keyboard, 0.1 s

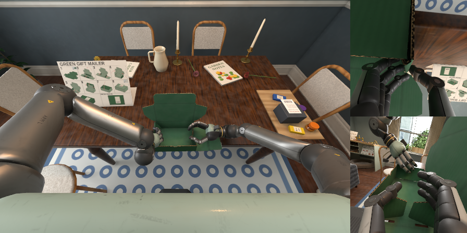R 89 648 341, -100 0 -5, -5 -26 96, 34, tips 0 -24 144, 23 28 146, 0 27 146, -23 28 146. L -121 660 351, 0 64 77, -100 0 0, 8, tips 0 9 144, 23 -26 146, 0 -17 147, -23 -4 145. Base. Head 0 55. Camera 1497, 0 82 57, 100 0 0

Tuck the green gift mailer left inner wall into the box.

R> z4 L> x8
